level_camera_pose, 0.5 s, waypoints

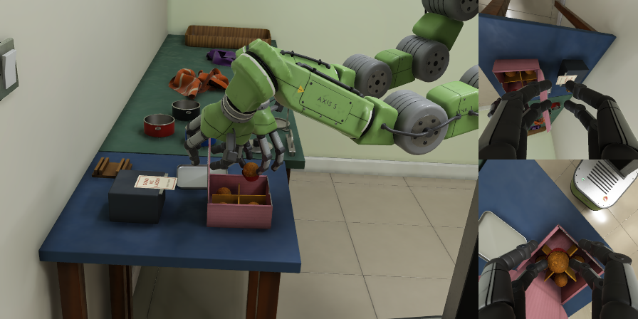R 69 545 1174, 7 99 9, 73 1 -68, 63, tips 18 -39 147, 18 40 146, -18 25 147, -18 -26 147. L -41 430 955, -35 80 49, -94 -29 -19, 20, tips 18 18 147, 18 -18 147, -18 -18 147, -18 18 147. Base. Camera 652, 2 42 91, 100 -5 0
R517636543507599509573501432063t500500500i500500500m500500500r500500500 L490608489465580549406471481020t500500500i500500500m500500500r500500500 B500500500

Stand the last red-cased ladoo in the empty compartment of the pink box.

R518638543508599509572500431063t500499500m500493498r500508498 L490607489465580549406471481020
